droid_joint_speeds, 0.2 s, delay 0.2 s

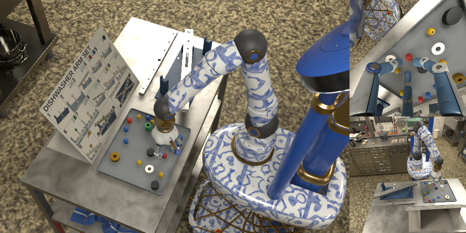R joints 14 12 43 130 -13 42 19, 354 143 56, 0 0 -100, 94 33 0, 27, tips 0 -21 146, 18 10 147, -19 11 147. Torso joints 523. Base. Camera 82 837 1360, 18 -53 -83, -93 -37 3

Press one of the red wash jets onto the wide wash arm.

[-0.15, 0.17, -0.11, 0.07, -0.21, -0.19, 0.22, 0.81, 0.000, 0.000, 0.000, 0.000, 0.000, 0.000, 0.000, 0.000, 0.000, 0.000, 0.000, 0.000, 0.00]
